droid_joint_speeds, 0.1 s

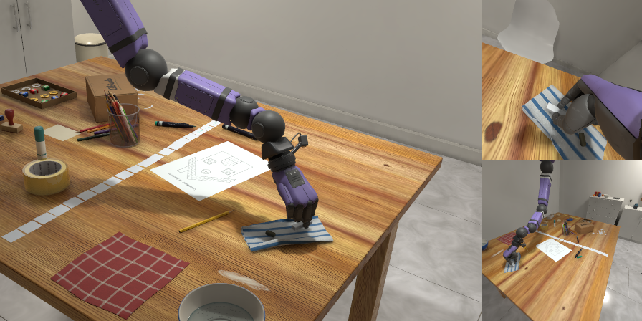R joints -69 24 58 31 -46 18, 301 528 29, -5 11 -99, 92 40 -1, 0, tips 16 34 122, 16 58 121, 7 33 70, -8 28 64, -17 31 56. Torso joints 344. Base. Camera 1312 202 727, -87 15 -46, 14 99 6

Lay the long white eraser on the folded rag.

[0.00, 0.03, -0.18, -0.07, 0.13, 0.11, 1.00, 0.000, 0.000, 0.000, 0.000, 0.000, 0.000, 0.000, 0.000, 0.000, 0.000, 0.000, 0.000, 0.000, 0.000, 0.000, 0.000, 0.000, 0.000, 0.00]
